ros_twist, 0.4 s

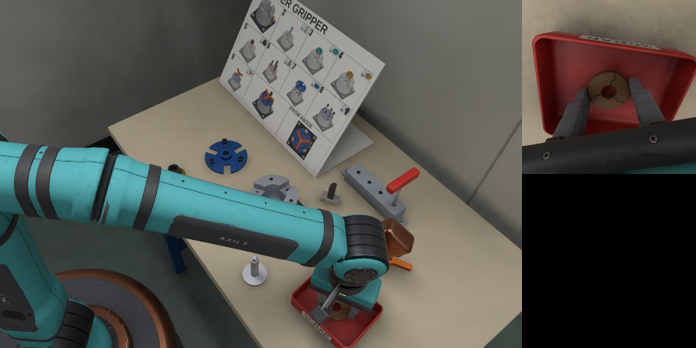R 599 -277 18, 0 0 -100, -63 78 0, 48. Camera 324 -507 840, 27 55 -79, 90 -44 0

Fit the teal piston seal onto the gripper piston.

twist: {linear: {x: 0.000, y: 0.000, z: 0.005}, angular: {x: 0.00, y: 0.00, z: 0.00}}
gripper: {position: 0.062}
